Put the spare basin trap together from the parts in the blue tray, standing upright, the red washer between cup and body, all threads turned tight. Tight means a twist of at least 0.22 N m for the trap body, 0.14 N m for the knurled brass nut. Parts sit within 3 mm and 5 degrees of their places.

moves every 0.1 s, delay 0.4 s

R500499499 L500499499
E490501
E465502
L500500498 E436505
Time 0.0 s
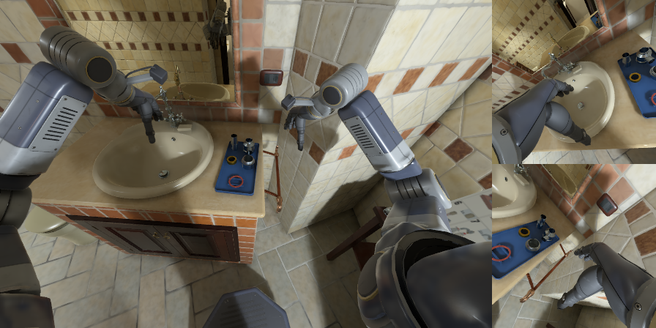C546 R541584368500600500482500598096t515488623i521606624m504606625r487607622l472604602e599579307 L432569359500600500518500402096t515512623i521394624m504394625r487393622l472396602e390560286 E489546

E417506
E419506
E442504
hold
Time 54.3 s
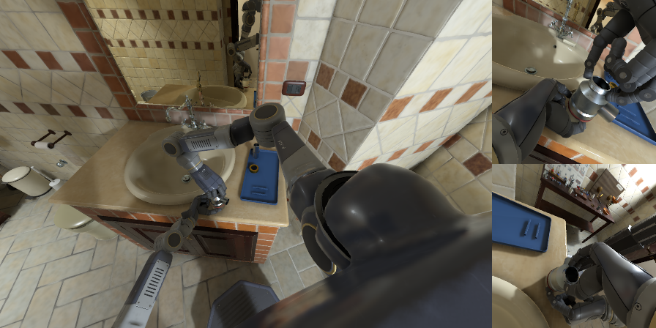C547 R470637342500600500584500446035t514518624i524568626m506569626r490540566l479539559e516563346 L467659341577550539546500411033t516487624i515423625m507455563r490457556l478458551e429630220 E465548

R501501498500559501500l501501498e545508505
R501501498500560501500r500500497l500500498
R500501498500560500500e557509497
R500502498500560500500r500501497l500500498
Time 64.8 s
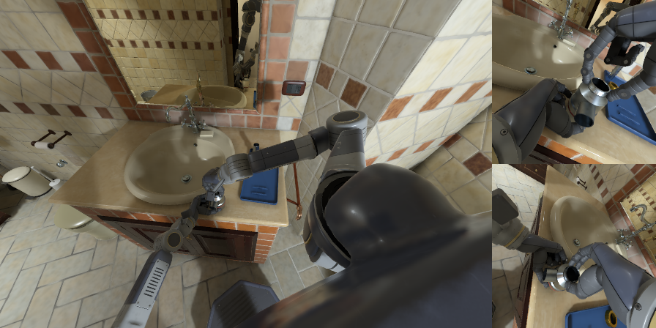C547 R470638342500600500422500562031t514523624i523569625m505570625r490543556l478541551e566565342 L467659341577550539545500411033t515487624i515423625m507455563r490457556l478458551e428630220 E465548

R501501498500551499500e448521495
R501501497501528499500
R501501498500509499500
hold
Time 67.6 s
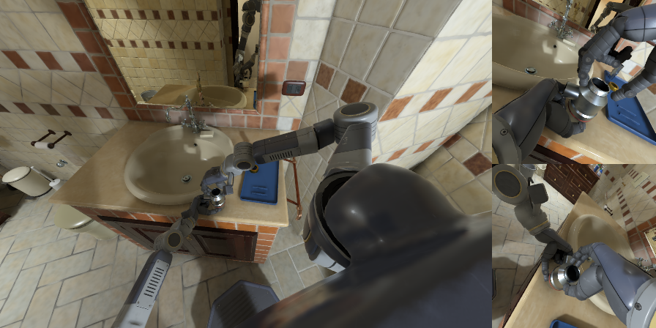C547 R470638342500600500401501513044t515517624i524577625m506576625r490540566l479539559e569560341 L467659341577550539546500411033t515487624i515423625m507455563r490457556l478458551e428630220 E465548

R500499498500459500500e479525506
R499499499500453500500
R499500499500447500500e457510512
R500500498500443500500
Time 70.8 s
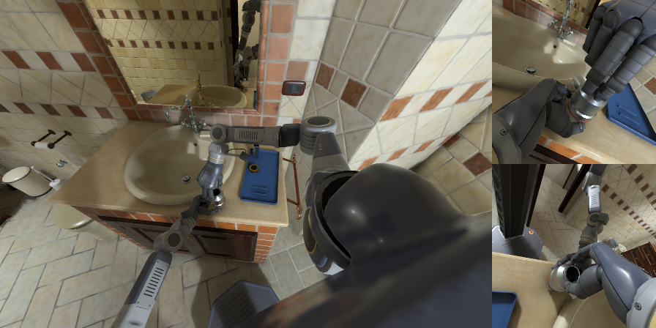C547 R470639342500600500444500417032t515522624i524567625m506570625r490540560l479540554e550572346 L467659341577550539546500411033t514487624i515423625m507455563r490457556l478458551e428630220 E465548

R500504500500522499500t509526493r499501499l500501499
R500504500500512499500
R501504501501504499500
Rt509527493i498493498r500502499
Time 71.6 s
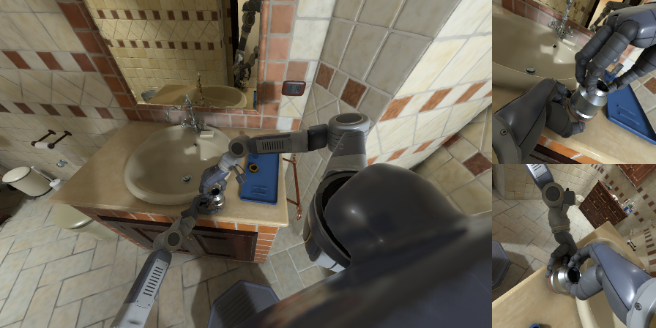C547 R469639341499600499404498472031t512521624i524565624m507570624r490542556l478542551e568567342 L467659341577550539545499411033t514486624i515422625m507455563r490457556l478458551e428630220 E465548

R501499500t500498500i500502500m500502500r500499500 L500500499t500502500i500498500
R500495499501500499500t500497500i500503500m500503500 Lt500503500i500498500
R500484498t500495500i500507500m500505500r500499501l500500501e498487502 Lt500505500i500496500m500500501r500501501l500500501
R503474503501503500500t502494500i500511500m500507500r500500504l501498503e505481499 Lt500511500i500490500m500501505r500502503l501502503
R510470515500511500500t503497500i499510500m499505500r500499504l501497504e513480496 Lt500508500i500492500m500502507r500503504l500501503
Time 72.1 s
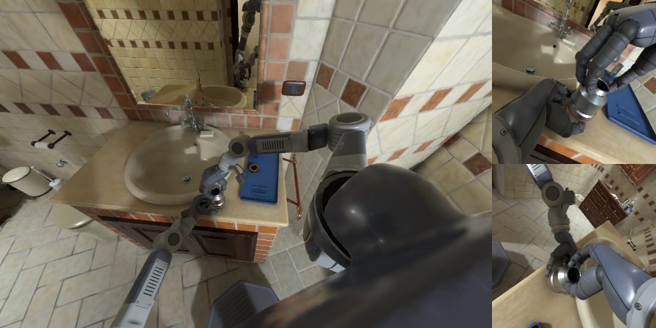C547 R470639342499600499404499472033t511520624i525566625m507571625r490542556l478542551e568566341 L467659341577550539545499411035t515488624i515420626m507455563r490457556l478458551e428630220 E465548

R517475527500518500500m499503500r500499507l500499504e517479491 Lt500504500m500501507r500502506l501502505
R523489537500525500500l500500503e519482489 Lt501499500m500500506r500501504l500501503
R526501543500529500500t501500500i500500501r500500504l500500503e515486490 Ll500500502
R527506545500530500500e513488491 Lr500500502l500500502
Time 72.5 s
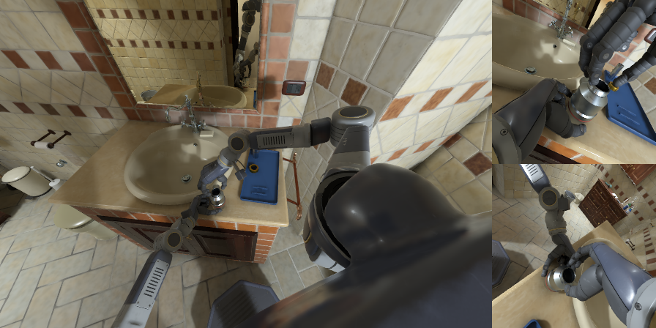C547 R470632342500600500404500474045t512515624i525574625m507576625r490541558l478541552e569561341 L467659341577550539545500411044t514494624i515415626m507456565r490458557l478459552e428630220 E465548

R527507545500530500500r500500501l500500502e506484494 Lm500500501r500500502
R527507545500530500500r500500501e501484497 Lr500500502
R527506545501531499500l501500501 Lr500500502l501500501
R527506545501531499500 Ll501500501
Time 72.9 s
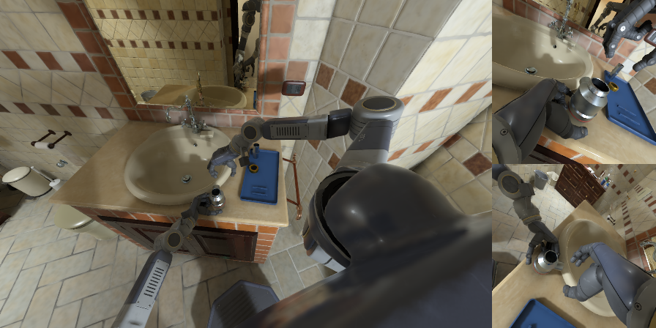C547 R479627358500600500400500509050t514514624i524580625m506579625r490540565l478540557e576553337 L467659341577550539546500411049t515497624i515410626m507457573r490460563l478460557e428630220 E465548

R526506544500530500500e487486505
R526506545500530500500e490499506
R527506545501531500500e491507507
R527506545501531500500
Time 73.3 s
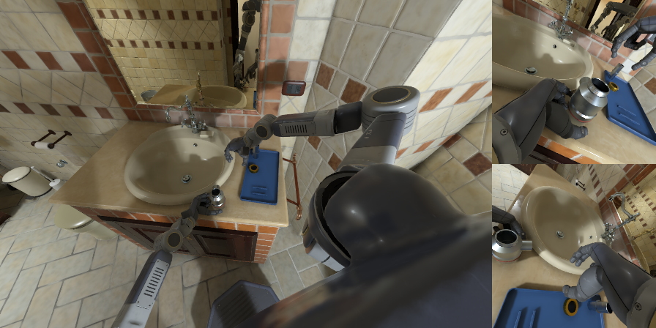C547 R491630378500600500415500552050t515514624i524579626m506579625r490540566l478540559e578546335 L467659341577550539546500411048t515497624i515410626m507457574r490460565l478461558e428630220 E465548

R526506543501529500500
R521505536500525499500
R516503526500519499500e486506508
R508501513501510500500e491503505
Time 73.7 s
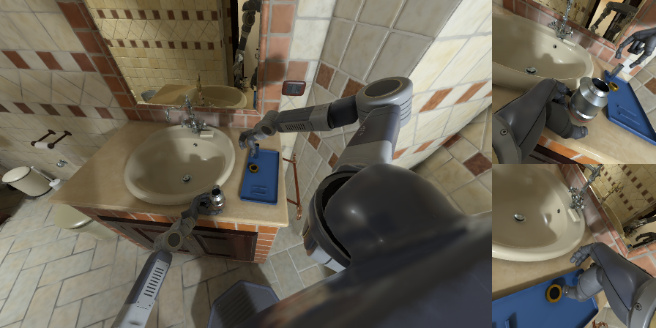C547 R503633399500600499447500585050t515514624i524579626m506579625r490540566l479540559e574544337 L467659341577550539546500411048t515497624i515410626m507457574r490460566l479461559e428630220 E465548

R502500503501504500500e496502502
Re498501501
hold
hold
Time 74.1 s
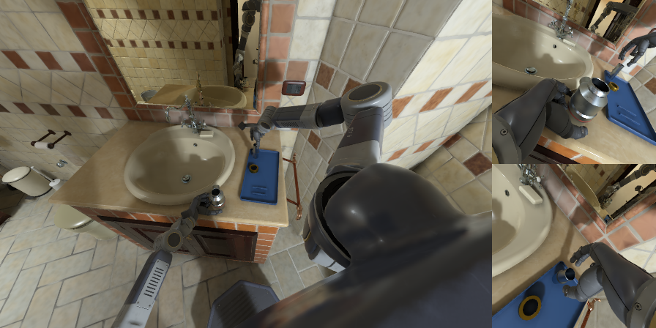C547 R513636415500600499481501598050t515514624i524579626m506579625r490540566l479540559e569548340 L467659341577550539546500411048t515497624i515410626m507457574r490460566l479461559e428630219 E465548

hold
hold
hold
hold
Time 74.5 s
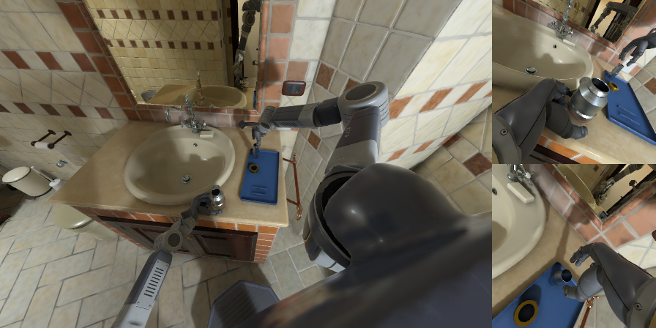C547 R514636416500600500485500599050t515514624i524579626m506579625r490540566l479540559e568548341 L467659341577550539546500411048t515497624i515410626m507457574r490460566l479461559e428630220 E465548

R499498498
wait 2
R500499498
Rt500502500i500498500m500499500
R500505498t500504500
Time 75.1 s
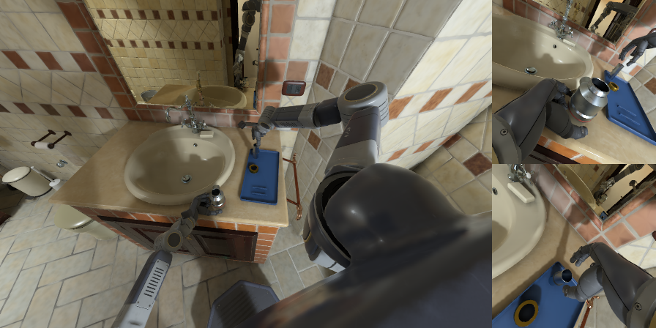C547 R514636416500600500485500599050t515514624i524579626m506579625r490540566l479540559e568548341 L467659341577550539546500411048t515497624i515410626m507457574r490460566l479461559e428630220 E465548

R499513499t500501500i500499500
R499517499t500504500i500497500m500498500
R499516499t500500501i500499500m500499500
R499510498t500504500i500497500m500498500
R500503498t500499500i500500499m500499500
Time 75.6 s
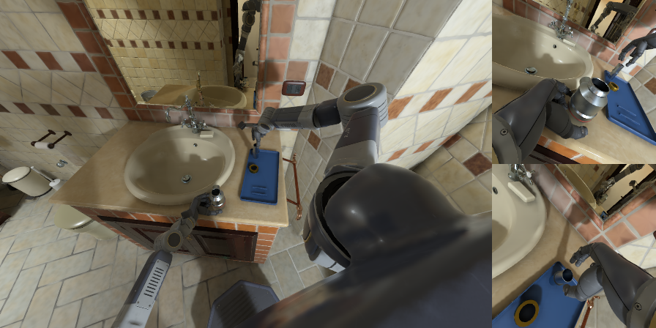C547 R514638416500600500484500599047t515516624i524578626m506578625r490540566l479540559e568549341 L467659341577550539546500411048t515497624i515410626m507457574r490460566l479461559e428630220 E465548

R500500499t500500499
Rt500499500i500501500
hold
hold
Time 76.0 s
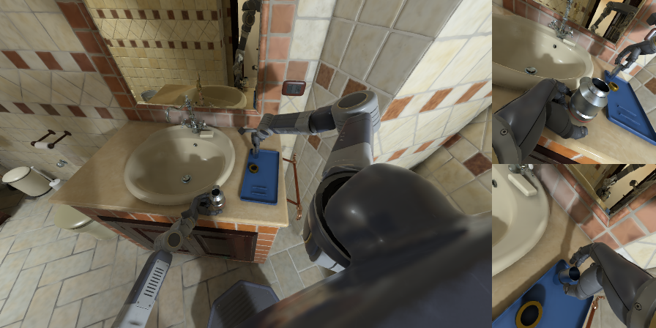C547 R513644416500600500484500599043t515518625i524575626m506577625r490540566l479540559e567553341 L467659341577550539546500411048t515497624i515410626m507457574r490460566l479461559e428630219 E465548

Rt500505500i500495500m500496500
hold
Rt500505500i500495500m500496500
Rt500504500i500495500m500496500
Rt500504500i500495500m500496500
Rt500504500i500495500m500496500
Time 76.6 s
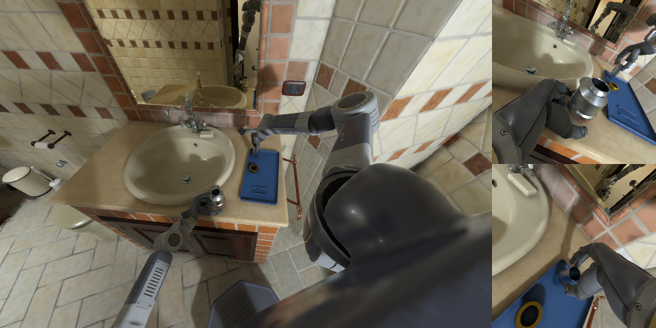C547 R513644416500600500485500599042t515518624i524575625m506575625r490540566l479540559e567554342 L467659341577550539546500411048t515497624i515410626m507457574r490460566l479461559e428630219 E465548

Rt500504500i500495500m500496500
Rt500499500i500497500m500495500
R500499498t500504499m500499500
Rt501510498i499498499m500498499r500500498l500500498
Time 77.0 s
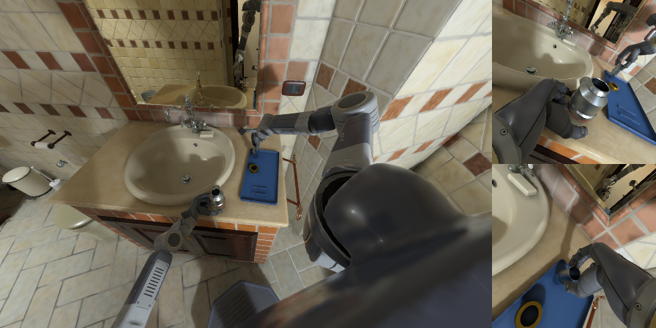C547 R513644416500600500485500599030t515524624i524568625m506570625r490540566l479540559e567554342 L467659341577550539546500411048t515497624i515410626m507457574r490460566l479461559e428630220 E465548

Rt501514496i499496498m500497498r500500497
Rt501512497r500500497l500500497
R499496497t501512497i499493498m500494498r500500497e497496501
R497488494t501511498r500500497l501501498e499488499
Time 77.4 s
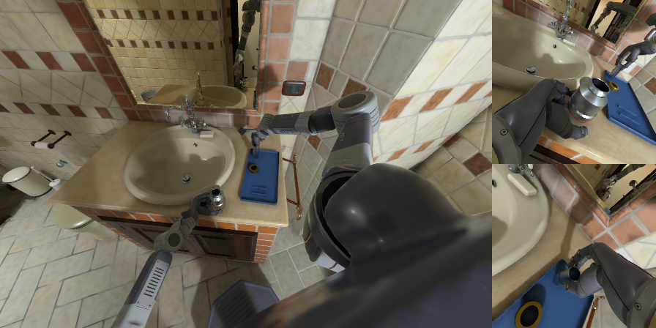C547 R513644416500600500485500599027t515524625i524565626m506567625r490540566l479540559e567554342 L467659341577550539546500411048t515497624i515410626m507457574r490460566l479461559e428630220 E465548

R493481487r500500497l501501498
R485479473
R478481461i499494499r500500497l500500498
R476482457
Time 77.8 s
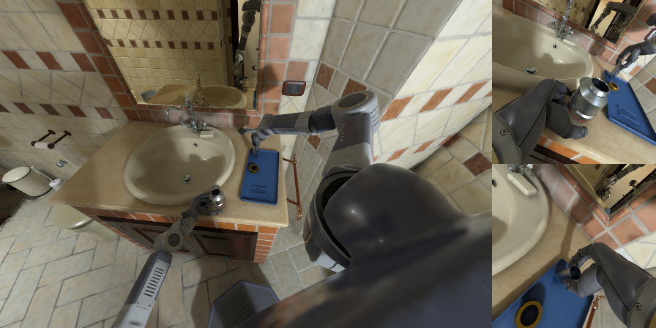C547 R513644416500600500485500599025t515527624i524566625m506568625r490540563l479540556e567553342 L467659341577550539546500411048t515497624i515410626m507457574r490460566l479461559e428630219 E465548

R476483457r500501497l500500498e504495497
R475483457e502500499
R475483457e503505500
R475482457r499501499l500501499
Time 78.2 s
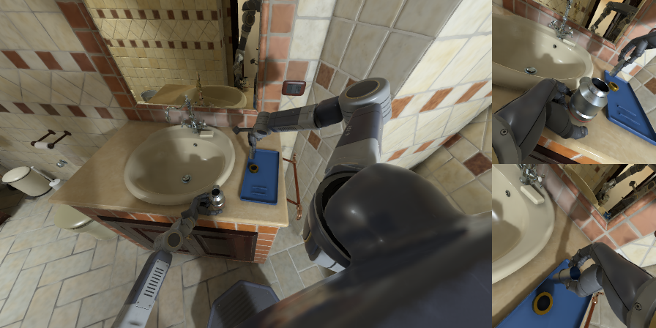C547 R507636406500600500485499599025t515526624i524565625m506568625r490540560l479541554e568545340 L467659341577550539546500411048t515497624i515410626m507457574r490460566l479461559e428630219 E465548

R476483457499499500500e493507504
R475482457e492506505
R475483457t500512497r500502499e484500507
R475483457e477495509
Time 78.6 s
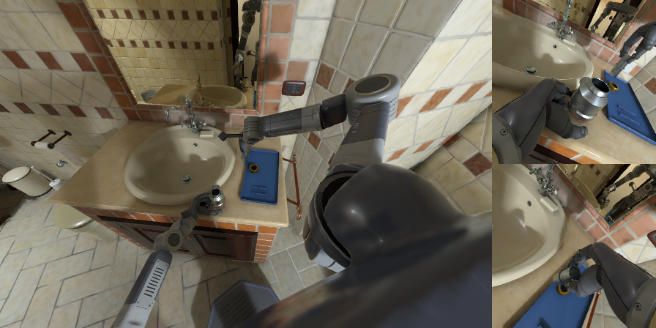C547 R497629388500600501485499599025t515526624i524565625m506568625r491541557l479541552e570544339 L467659341577550539546500411048t515497624i515410626m507457574r490460566l479461559e428630220 E465548

R475482457e473492509
R476482457e470492508
R476484458e465493507
R477486460500500500500e464495507
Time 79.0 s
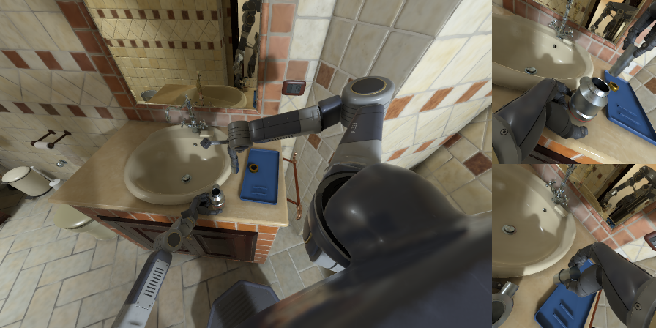C547 R486621370499600500484500599025t515527624i524565625m506568625r490542556l478542551e566545341 L467659341577550539546500411048t515497624i515410626m507457574r490460566l479461559e428630220 E465548

R480491465e467498506
R489503479e479503504
R496510492
R500508498
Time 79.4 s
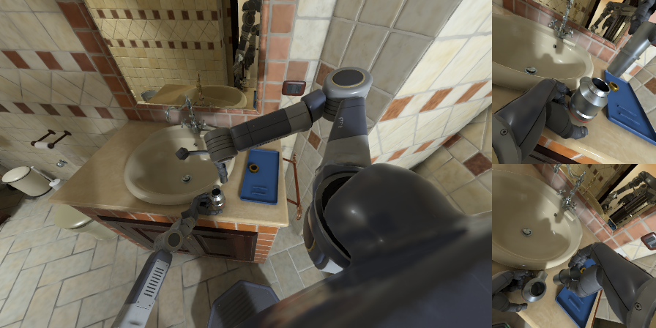C547 R475614351500600500484500599025t515527624i524565625m506568625r490543556l478542551e553541345 L467659341577550539546500411048t515497624i515410626m507457574r490460566l479461559e428630220 E465548

hold
hold
hold
R499503498
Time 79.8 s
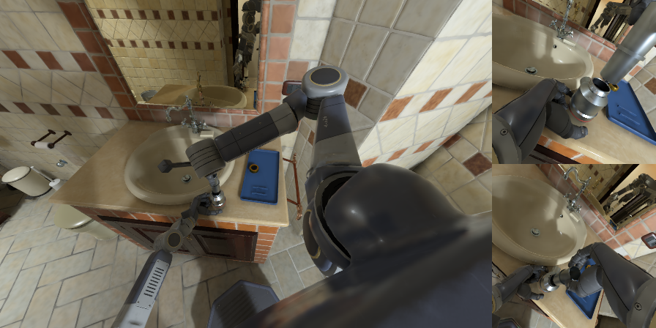C547 R470614342499600500484500599025t515527624i524565625m506568625r490543556l478542551e544542347 L467659341577550539546500411048t515497624i515410626m507457574r490460566l479461559e429630220 E465548

R499507498
R499508499t502511497
R500508499
R501511499
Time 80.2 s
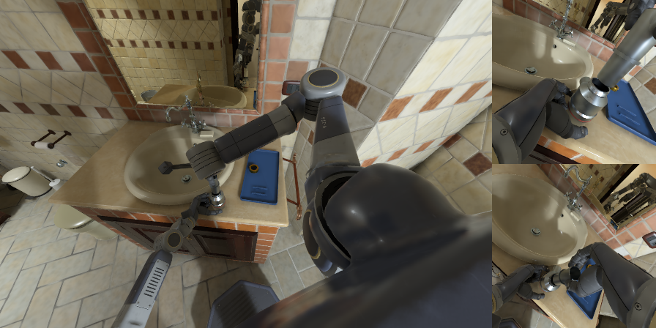C547 R470615342499600500484500599025t515527624i524565625m506568625r490543556l478542551e543543347 L467659341577550539546500411048t515497624i515410626m507457574r490460566l479461559e428630220 E465548

R501515498
R500517498e496508502
R500516498e494507501
R500512499501500500500
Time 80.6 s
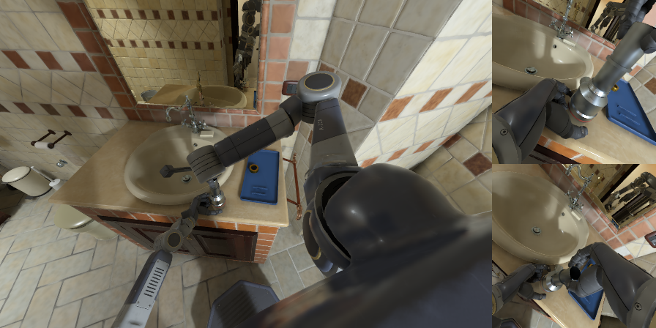C547 R469619342500600500484500599025t515527624i524565625m506568625r490543556l478542551e542545347 L467659341577550539546500411048t515497624i515410626m507457574r490460566l479461559e428630220 E465548

R500508499
R500504498
hold
hold
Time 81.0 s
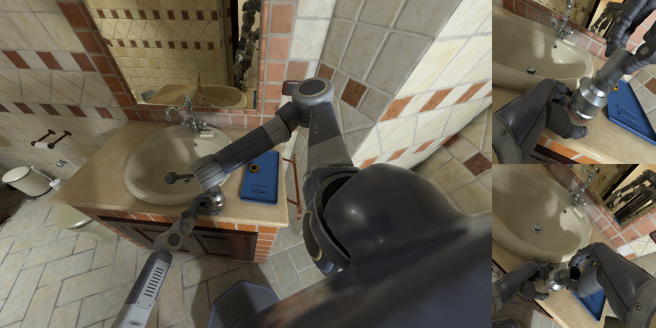C547 R470626342500600500484500599025t515527624i524565625m506568625r490543556l478542551e540549348 L467659341577550539546500411048t515497624i515410626m507457574r490460566l479461559e428630220 E465548

hold
hold
hold
R501499500
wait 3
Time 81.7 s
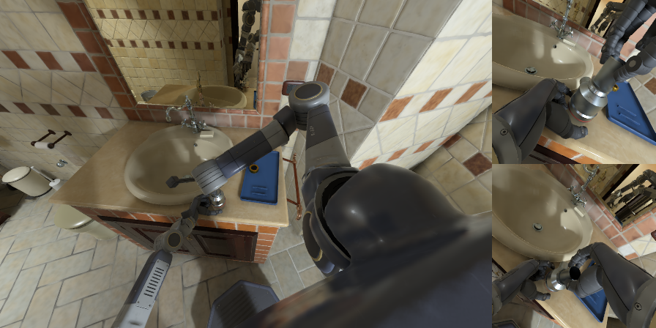C547 R469628342499600501484499599025t515527624i524565625m506568625r490543556l478542551e540551348 L467659341577550539546500411048t515497624i515410626m507457574r490460566l479461559e428630220 E465548

Rt500506499i500497499m500497499
Rt499500500i500499500m500499500
R500498498t500498500i500502500m500502500
Rt500498500i500503500m500503500
R500499499t500497500i500504500m500504500
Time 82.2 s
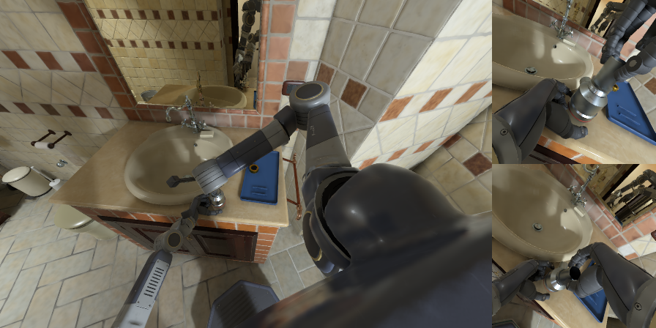C547 R470628342499600501484499599025t515526624i524565625m506568625r490543556l478542551e540551348 L467659341577550539546500411048t515497624i515410626m507457574r490460566l479461559e428630220 E465548

Rt500493500i500509500m500508500r500499502l500499501
Rt500486500i500516500m500514500r500497503l500499504
Rm500511500r500498506l500499503
Rr500499504l501499505
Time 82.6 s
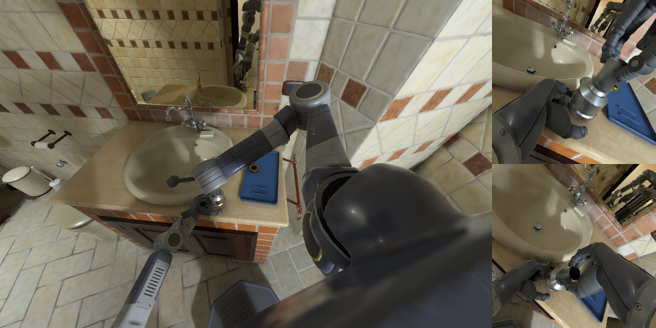C547 R470628342499600501484499599029t515524624i524567626m507570625r490543556l478542551e540551348 L467659341577550539546500411048t515497624i515410626m507457574r490460566l479461559e428630220 E465548

Rl501499504
Rr500500502l501499504
Rr500500502l500500502
Rr500500502l500500502
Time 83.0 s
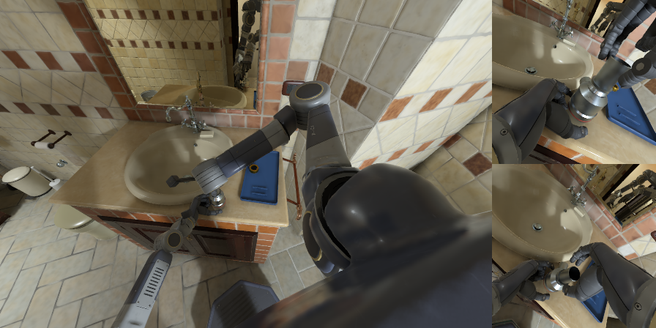C547 R470628342499600501484499599055t515512625i524582626m507582625r490540559l478540554e540551348 L467659341577550539546500411048t515497624i515410626m507457574r490460566l479461559e428630220 E465548

Rr500500502
R500492499r500500502
R500482499r500500502
R505475504e513484497 L501499499
R514475514500501500500e524481494
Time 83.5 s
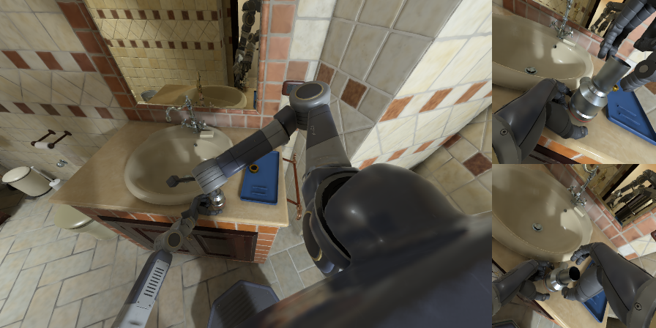C547 R470628342499600501484499599059t515509624i524584626m507584625r490540564l479539559e540551348 L467659341577550539546500411048t515497624i515410626m507457574r490460566l479461559e428630220 E465548

R521487524500502500500e531487493
R526506531500503500500e534500494
R528520534500503500500e532509494 L501500499
R528525535500503500500e529512494 L501500499
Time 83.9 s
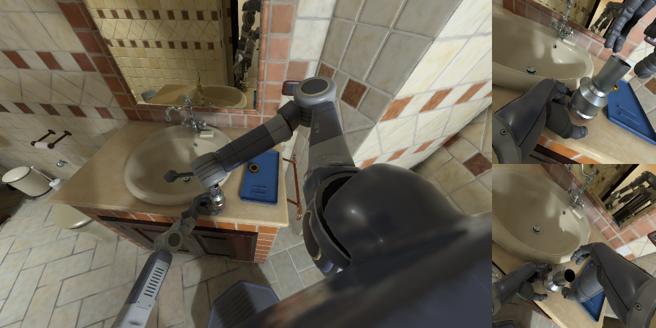C547 R470622343499600501484499599059t515509624i524584626m507584625r490540566l479539560e543547347 L467659341577550539546500411048t515497624i515410626m507457574r490460566l479461559e429630220 E465548

R528525535500503500500e526512493
R528524534500503500500e522511493
R528524533500504500500e520511493
R528523534501504500500e516513494
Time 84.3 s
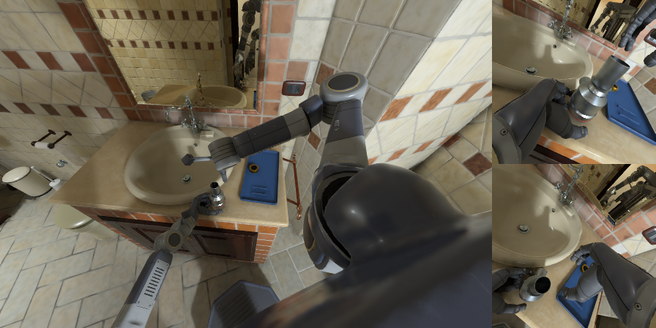C547 R481622356499600500488500599059t515509624i524584626m507584625r490540566l479539560e557545345 L467659341577550539546500411048t515497624i515410626m507457574r490460566l479461559e428630220 E465548

R528524534501503500500e513512495 L500499499
R528523534500503500500
R526524532500503500500
R524524529501503500500
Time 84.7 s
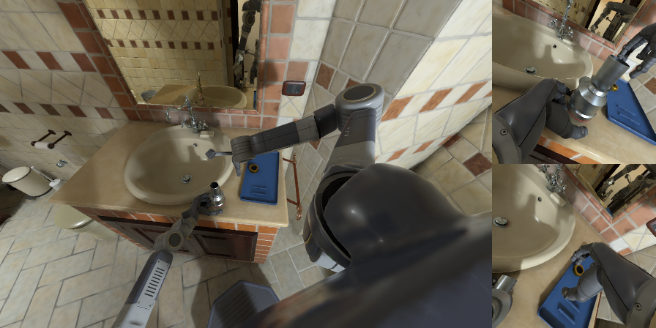C547 R493633372500600500493500600059t515509624i524584625m507584625r490540566l479539560e567550341 L468659341577550539546500411048t515497624i515410626m507457574r490460566l479461559e429630220 E465548

R518523521e500514500 L501499498
R509519510 Lm499500501
R502512501
R500505498 Lm499499501
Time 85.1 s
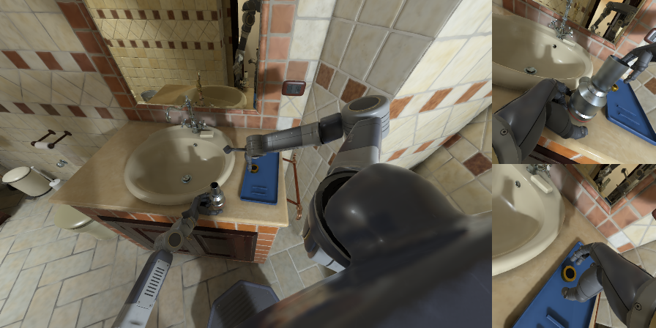C547 R505645387500600499497501600059t515509624i524584626m507584625r490540566l479539560e573556339 L467659341577550539546500411048t515497624i515410626m507457574r490460566l479461559e428630220 E465548

R500501498500501500500
R500499499
Lm501500500
hold
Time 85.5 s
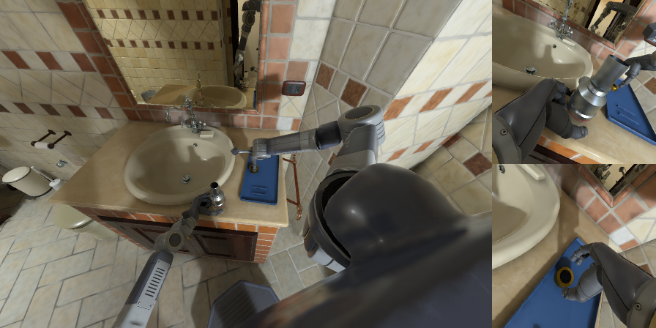C547 R510653393500600500499500600059t515509624i524584626m507584625r490540566l479539560e573561339 L468659341577550539546500411048t515497624i515410626m506457574r490460566l479461559e429630220 E465548

hold
R500506499 Lt500495500i500503500
R500514499
R500516498 Lt500495500i500503500
R499512498 Lt500496500i500503500
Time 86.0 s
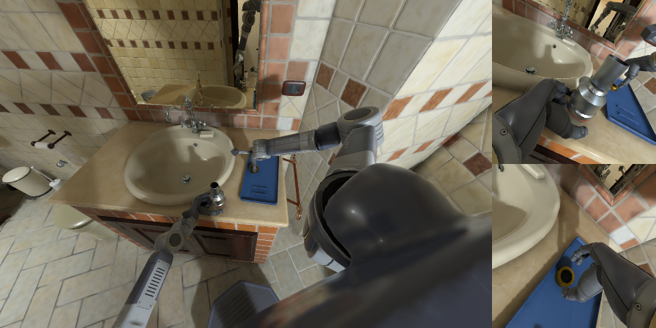C547 R510654393500600500500500600059t515509624i524584626m507584625r490540566l479539560e573562339 L468659341577550539546500411049t515497624i515410626m506456575r490460566l479461559e429630220 E465548

R499507498 Lt500496500i500503500
Lt500496500i500504500
R500499499 Lt500496500i500504500
R500499499 Li500504500
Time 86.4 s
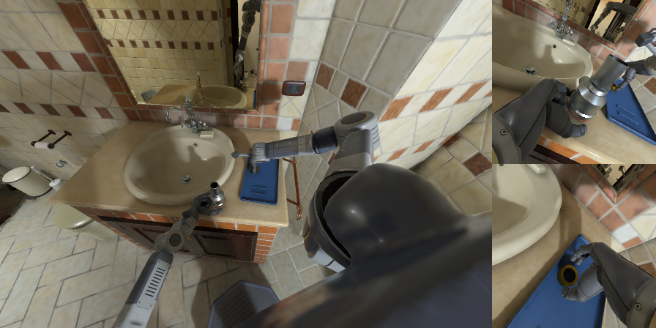C547 R510659393500600500500500600059t515509624i524584625m507584625r490540566l479539560e572566339 L468659341577550539546500411043t515492624i515413626m506456575r490460566l479461559e429630220 E465548

Lt500502500i500504500
Lt501500500i500501500
Rt500504500i499496500m500496500 Lt501488499i501511499m500500498r500500499l500500499
Rt500505500i499495500m500495500 Lt502475496i503523496m500500497r500500497l500500497
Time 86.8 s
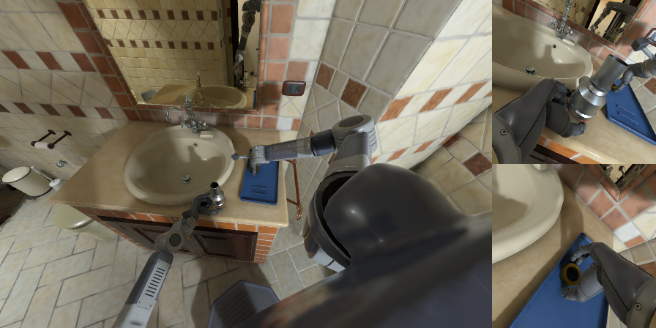C547 R510661393500600500500500600059t515509624i524584626m507584625r490540566l479539560e572567339 L468659341577550539546500411037t515488624i515417626m506456575r490460566l479461559e429630220 E465548

Rt500505500i500495500m500495500 Lt502468493i503531492m500500497
Rt500504500i500495500m500495500 Lm500500497r500500497
Rt500504500i500495500m500495500 Lt503467492i504533491m500500497r500500497l501499498
Rt500504500i500495500m500495500 Li505532492m500500497l501499498
Rt500499500i500494500m499500500 Lm500500497r500500497l501499498
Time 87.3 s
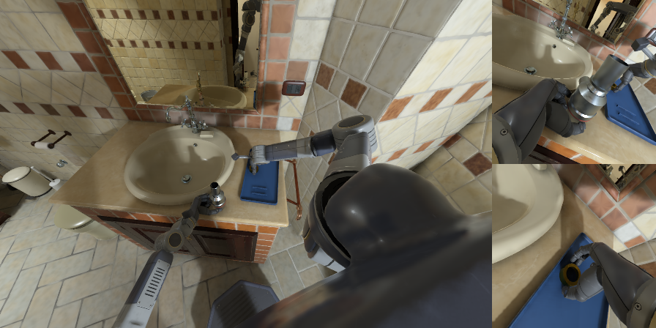C547 R510661393500600500500500600054t515512624i524581626m507581625r490540566l479539560e572567339 L468659341577550539546500411033t515487624i515421626m506456573r490460565l479461558e429630220 E465548

Rt500504500i500498500m500498500 Lm500500497l500500498
Rt500510499i500498499m500496499r500500498l500500498 Lm500500497r500499497l500500498
Rt501516498i499496499m500494498r500500497l501500497
Rt501514498i499495499 Lm500500497l500499498
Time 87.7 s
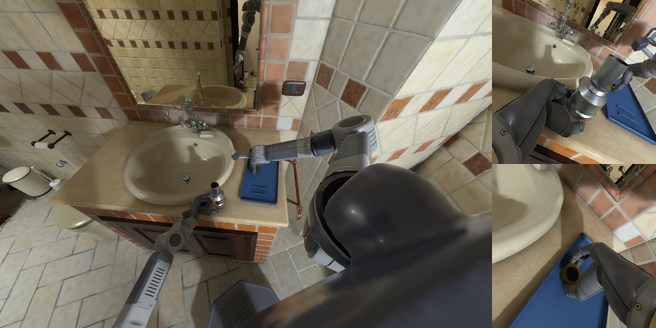C547 R510661393500600500500500600046t515515625i524576626m507576626r490540566l479539560e572567339 L468659341577550539546500411032t515486624i515421625m506456569r490460561l479460555e429630220 E465548

Rt501514498i499492499m500492498r500500497l501501497e504512496
Rr500500497e510528489 Lm500499498r499499499
Rl500500498e512536484
Rr500500497l500500498e509538482
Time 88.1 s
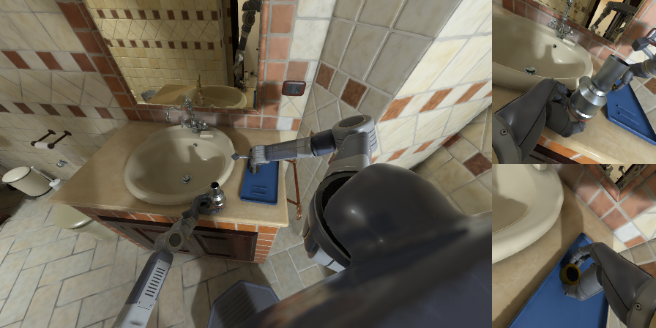C547 R510661393500600500500500600044t515516625i524575625m506575625r490540564l479539558e572567339 L468659341577550539546500411032t515485624i515421625m506456566r490459558l479460553e429630220 E465548

Re505539481 Lr500499499
R499499499i499493499r500501497l500501498e502539480
Re498538480
Rl500501498e495536479
